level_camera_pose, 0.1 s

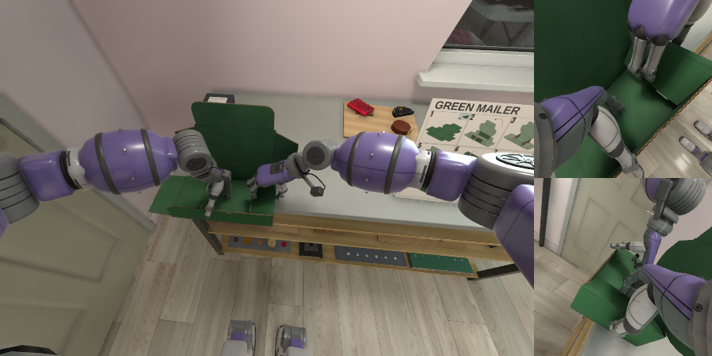R -1 530 307, -10 99 1, -99 -11 10, 56, tips 15 12 124, 24 82 125, 6 83 126, -10 40 66. L -143 543 288, -14 88 -45, -28 -47 -84, 96, tips 15 19 120, 22 -95 127, 6 -97 125, -10 -40 66. Base. Head 5 55. Camera 1383, 0 82 57, 100 0 0
R500633327490599501401489510056t500500500i500500500m500500500r500500500 L464636322486588455472453416096t500500500i500500500m500500500r500500500 B500500500 E500500

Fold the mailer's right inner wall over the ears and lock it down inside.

R500633327493600501401493510052t500504500m500499500 L463639320484585451473448419096t500495502i501496500m501494500 E499500
